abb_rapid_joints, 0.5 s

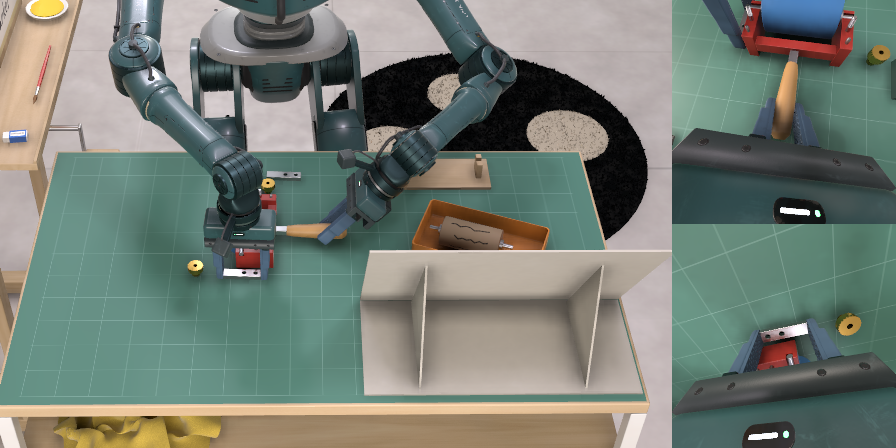R joints 82 8 -87 42 -97 86 -138, 615 -103 13, 0 -1 -100, -14 -99 1, 61. L joints 56 29 -57 79 -89 67 -66, 541 44 19, 6 -69 -72, -98 11 -18, 25. Torso joints 343. Base. Camera 1904 -114 1344, -72 9 -69, 11 99 2
T_ROB_R: MoveAbsJ [82.2,8.0,-87.4,42.1,-96.6,85.6,-138.0], vmax, fine, tool0;
T_ROB_R: g_MoveTo 61.2;
T_ROB_L: MoveAbsJ [55.8,29.0,-56.8,79.4,-89.3,67.2,-65.6], vmax, fine, tool0;
T_ROB_L: g_MoveTo 25.0;
Set_torso [343.1];
Set_base [0.0,0.0,0.0];

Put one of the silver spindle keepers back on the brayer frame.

T_ROB_R: MoveAbsJ [85.9,8.9,-86.4,44.0,-95.3,89.5,-137.2], vmax, fine, tool0;
T_ROB_R: g_MoveTo 51.7;
T_ROB_L: MoveAbsJ [55.7,29.0,-56.9,79.4,-89.4,67.0,-65.4], vmax, fine, tool0;
T_ROB_L: g_MoveTo 0.3;
Set_base [0.1,-0.1,0.0];
